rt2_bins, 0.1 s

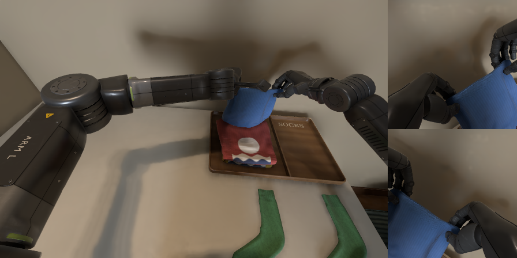R 652 -207 995, 41 25 -88, 88 14 45, 4, tips 17 42 122, 21 61 126, 4 60 125, -13 54 122, -28 55 109. L 648 -59 995, 41 -25 -88, -89 11 -45, 4, tips 17 -40 123, 22 -59 126, 4 -58 126, -13 -52 122, -28 -53 109. Base. Head 6 41. Camera 121 47 1334, 69 5 -73, 10 -100 2

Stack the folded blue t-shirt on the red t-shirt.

0 123 128 124 128 127 128 255 128 128 128 128 128 128 128 128 128 128 128 128 128 128 128 123 128 124 128 127 128 255 128 128 128 128 128 128 128 128 128 128 128 128 128 128 128 128 128 128 128 128
